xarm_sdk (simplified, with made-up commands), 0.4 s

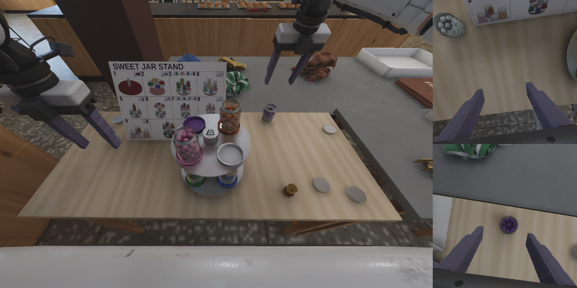R 650 -230 218, 21 1 -98, 1 -100 0, 78. L 381 315 189, 0 0 -100, 0 -100 0, 76. Base. Head 0 53. Camera 144 0 495, 60 0 -80, 0 -100 0
right.set_servo_cartesian([650.0, -229.7, 218.0, -179.8, -12.3, 0.3])
right.set_gripper_position(520)
left.set_servo_cartesian([380.9, 315.1, 188.8, -179.9, -0.1, 0.2])
left.set_gripper_position(507)
base.move(0.0, 0.0, 0.0)
head.move(0.1, 52.8)

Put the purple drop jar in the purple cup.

right.set_servo_cartesian([666.2, -244.4, 126.7, -179.8, -13.7, 0.3])
left.set_servo_cartesian([380.6, 315.1, 188.6, -179.9, -0.1, 0.2])
base.move(-0.2, 0.0, 0.0)
